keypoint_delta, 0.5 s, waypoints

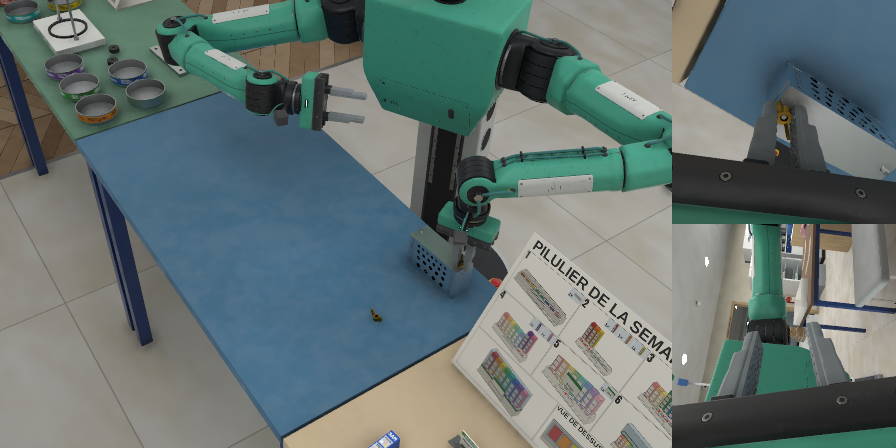R 60 896 1328, 98 1 -22, -7 96 -28, 38. L 267 1096 1087, 0 100 0, -86 0 51, 12. Camera 1187, 1 68 74, 100 -1 0

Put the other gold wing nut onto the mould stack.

R500501499500499500500499500 L500499500473499516528500484
